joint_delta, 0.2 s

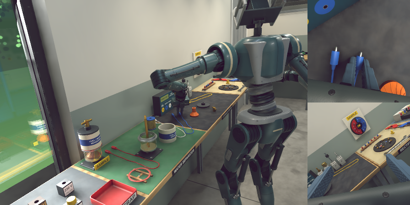R joints -50 0 47 140 110 -46 126, 279 -341 188, 96 26 -7, 22 -91 -34, 110. L joints 45 78 -79 125 -133 55 -131, 370 310 17, 33 -6 -94, -17 -99 0, 13. Torso joints 462. Base. Camera -924 919 567, 90 -30 -31, -34 -93 -10

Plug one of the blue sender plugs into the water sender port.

L520496517536517547514487 B500500500
